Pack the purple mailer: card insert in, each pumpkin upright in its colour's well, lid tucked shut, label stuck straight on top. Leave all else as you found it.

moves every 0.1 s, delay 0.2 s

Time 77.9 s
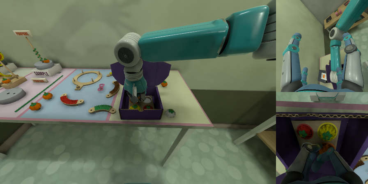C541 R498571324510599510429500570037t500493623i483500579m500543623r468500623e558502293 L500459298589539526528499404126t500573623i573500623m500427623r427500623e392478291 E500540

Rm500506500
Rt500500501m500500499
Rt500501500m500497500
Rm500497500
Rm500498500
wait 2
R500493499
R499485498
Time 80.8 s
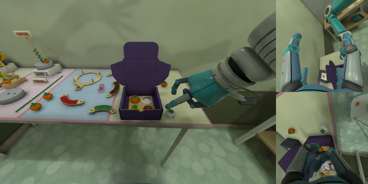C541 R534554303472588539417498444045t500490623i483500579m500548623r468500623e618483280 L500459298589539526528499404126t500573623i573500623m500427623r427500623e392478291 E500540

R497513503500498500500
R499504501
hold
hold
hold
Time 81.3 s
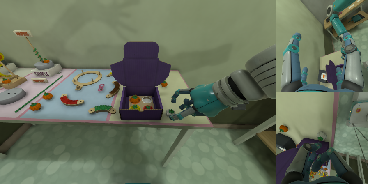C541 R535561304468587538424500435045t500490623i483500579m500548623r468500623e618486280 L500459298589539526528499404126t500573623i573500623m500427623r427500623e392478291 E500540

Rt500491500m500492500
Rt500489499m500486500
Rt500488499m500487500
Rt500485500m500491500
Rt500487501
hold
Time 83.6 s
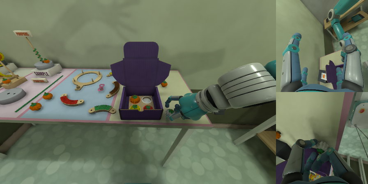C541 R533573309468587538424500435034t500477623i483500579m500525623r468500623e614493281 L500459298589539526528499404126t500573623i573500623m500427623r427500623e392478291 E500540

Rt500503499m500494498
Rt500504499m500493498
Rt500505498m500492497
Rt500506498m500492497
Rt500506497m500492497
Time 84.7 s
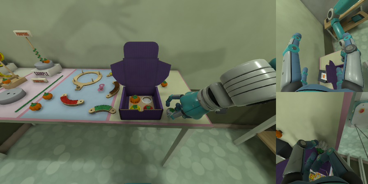C541 R534568309468587538423500436030t500478623i483500579m500522623r468500623e615490281 L500459298589539526528499404126t500573623i573500623m500427623r427500623e392478291 E500540

R495466502500517500500
R489479506500523500500
R484486509500526500500
R482488510500527500500e465513518
R481490509500527500500e462511518
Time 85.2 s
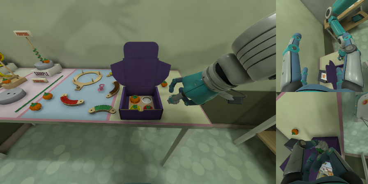C541 R530553311482587547407500465030t500478623i483500579m500522623r468500623e609488286 L500459298589539526528499404126t500573623i573500623m500427623r427500623e392478291 E500540

R480492509500527500500
R479494509500527500500
R478494510500527500500
R478495510500527500500
R478495510501527500500
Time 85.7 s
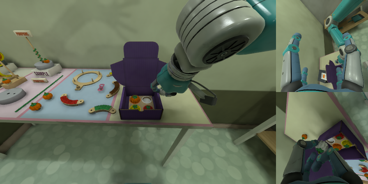C541 R521550316504587550400500509030t500478623i483500579m500522623r468500623e592494292 L500459298589539526528499404126t500573623i573500623m500427623r427500623e392478291 E500540

R478496511501527500500e455504504
R478497511500527500500e455493506
R479502512500525500500e457487506
R482508513500523500500e462493501
R490515510500515500500e476504496
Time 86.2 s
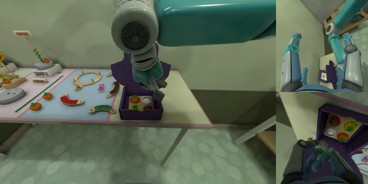C541 R508549322530587540420500560030t500478623i483500579m500522623r468500623e564495296 L500459298589539526528499404126t500573623i573500623m500427623r427500623e392478291 E500540

R499519505e492507496
R503514502e500506498
hold
hold
hold
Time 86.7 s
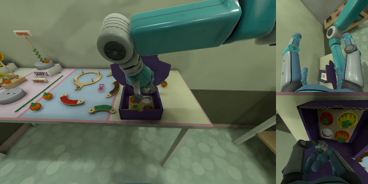C541 R506556325535586536429500570030t500478623i483500579m500522623r468500623e557496295 L500459298589539526528499404126t500573623i573500623m500427623r427500623e392478291 E500540

hold
R500504499
R500509499
R500514500
R501517501
R502518501
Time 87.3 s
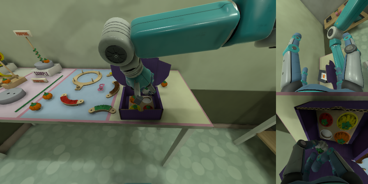C541 R507559326535587536429500570030t500478623i483500579m500522623r468500623e557498294 L500459298589539526528499404126t500573623i573500623m500427623r427500623e392478291 E500540

R503517502
R502514502
R502510501
R501506500
R500503500
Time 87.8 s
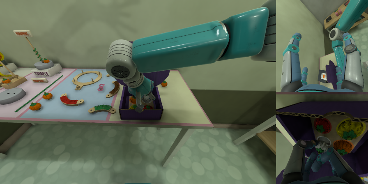C541 R508569327535586536429500570030t500478623i483500579m500522623r468500623e556502292 L500459298589539526528499404126t500573623i573500623m500427623r427500623e392478291 E500540

hold
R500499499
hold
hold
Rt500496500m500504500
Rt500493500m500507500
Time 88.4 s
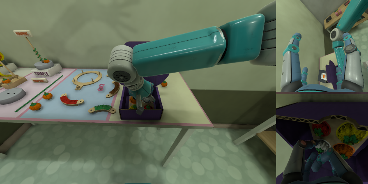C541 R508570327535587536429500570030t500478623i483500579m500522623r468500623e556503292 L500459298589539526528499404126t500573623i573500623m500427623r427500623e392478291 E500540

Rt500491500m500509500
Rt500495500m500505500
Rt500501500m500501500
Rm500498500
Rm500497500
hold
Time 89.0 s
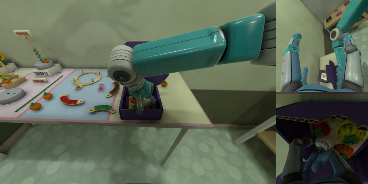C541 R508570327535587536429500570044t500472623i483500579m500529623r468500623e556503292 L500459298589539526528499404126t500573623i573500623m500427623r427500623e392478291 E500540

hold
R500493499
R499487497
R497479496
R496471495
R495461494
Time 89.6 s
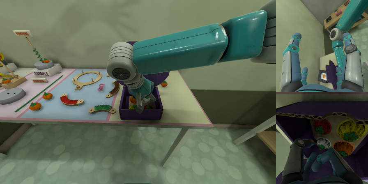C541 R507567326535587536429500570040t500473623i483500579m500526623r468500623e557501293 L500459298589539526528499404126t500573623i573500623m500427623r427500623e392478291 E500540

R494457493e500480508
R495463493e498476509
R497473495e498476508
R499485497e498484505
Re499495501
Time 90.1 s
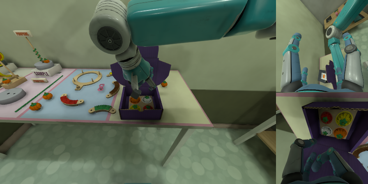C541 R505548323535587536429500570040t500473623i483500579m500526623r468500623e557490297 L500459298589539526528499404126t500573623i573500623m500427623r427500623e392478291 E500540

hold
hold
hold
hold
R506493496500495500500t500498501i509500520m500502500r503500500e510491504 Lt500496500i496500500m500504500r504500500
R513488492499489501500t500498500i539500542e522480508 Lt500488500i488500500m500512500r512500500
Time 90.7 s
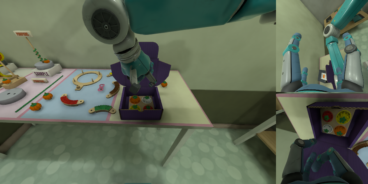C541 R504546323535587536429500570040t500473623i483500579m500526623r468500623e557489297 L500460298589539526528499404126t500573623i573500623m500427623r427500623e392478291 E500540

R522481491498483502500i539500538m500502500 Lt500488500i488500500m500512500r512500500
R527477490498478502500i537500525 Lt500490500i489500500m500511500r511500500
R528475493498475502500i522500509 Lt500494500i489500500m500511500r511500500
R527476498498475502500 Lt500495500i489500500m500511500r511500500
R525477505498475502500 Lt500495500i489500500m500511500r511500500
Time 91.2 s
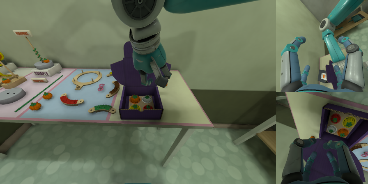C541 R514538320521588542412499547044t500471623i521500621m500528623r471500623e576478300 L500459298589539526528499404105t500559623i559500623m500441623r441500623e392478291 E500540

R522478509498475502500 Lt500494500i489500500m500511500r511500500
R520480512498476502500e543488486 Lt500493500i489500500m500511500r511500500
R518482513499476502500e540489484 Lt500492500i488500500m500512500r512500500
R516484512499475502500 Lt500491500i488500500m500512500r512500500
R513485510498475502500 Lt500491500i488500500m500512500r512500500
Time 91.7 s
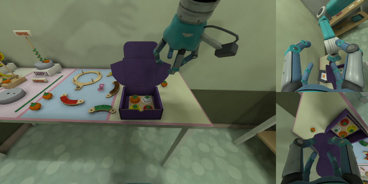C541 R526527324497590543400496502044t500471623i528500623m500528623r471500623e600470294 L500460298589539526528499404079t500550624i543500624m500457624r457500624e392478291 E500540

R511487509498475502500 Lt500490500i494500500m500506500r506500500
R510488508498475502500 Lt500488500i495500500m500505500r505500500
R509488507499475502500 Lt500493499i498500499m500502499r502500499
R507491507499475502500 Lt500492498i486500496m500514496r514500496
R502499507499477502500 Lt500496500i498500500m500502500r502500500
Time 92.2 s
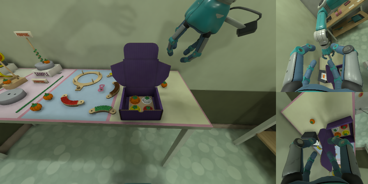C541 R532521329475591533410491457044t500471623i528500623m500528623r471500623e613465286 L500460298589539526528499404052t500535624i531500624m500469624r469500624e392478291 E500540

R498508508499480502500 Lt500493498i491500497m500509497r509500497
R494515507499487501500 Lt500485495i484500493m500516493r516500493
R492517505 Lt500500501i504500501m500496501r496500501
R495512502 Lt500504502i509500503m500491503r491500503
hold
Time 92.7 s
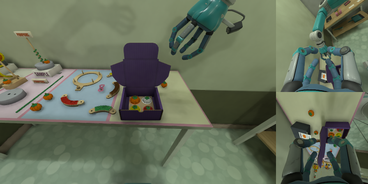C541 R531524333463591520429487430044t500471623i528500623m500528623r471500623e613469287 L500460298589539526528499404024t500521620i516500619m500484619r484500619e392478291 E500540

hold
R500498499
hold
hold
hold
hold
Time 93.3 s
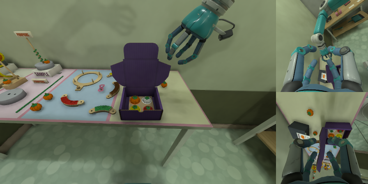C541 R530527334463591521429487430044t500471623i528500623m500528623r471500623e612470287 L500460298589539526528499404043t500528623i528500623m500472623r472500623e392478291 E500540

L500498498
hold
L500498498
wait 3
L501499498
L502499496498501500500
L503500493496503500500
L504501491495505499500e499499500
L504501488493506499500e497498500
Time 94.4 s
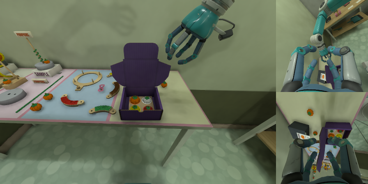C541 R530527334463591521429487430044t500471623i528500623m500528623r471500623e612470287 L501460296589539523527496404043t500528623i528500623m500472623r472500623e393478292 E500540

L505501486490507498500e500498500
L507500483488507498500e498496500
L507500481486508498500e499496500
L506498480484509497500e500498500
L506496480481509496500e499498500
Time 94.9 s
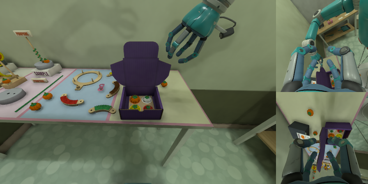C541 R530526334463591521429487431044t500471623i528500623m500528623r471500623e612470287 L503460289592539506516479403043t500528623i528500623m500472623r472500623e392476292 E500540

L506493480479508495500e498494499
L506490481477508495500e499495500
L505487484475507494500e500497500
L505484489472505494500e499497500
L505480495471503494500e499495500
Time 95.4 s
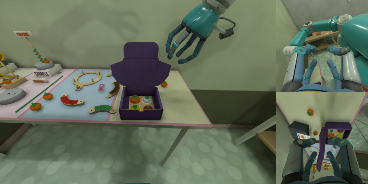C541 R530526334463591521429487430044t500471623i528500623m500528623r471500623e612470287 L507456278594526476497439421043t500528623i528500623m500472623r472500623e392473292 E500540

L506479501469501493500e499494500
L506479508467498493500e498493499
L506480516466496494500e497494499
L505481525465493495500e498494499
L505486534464490495500e499495499
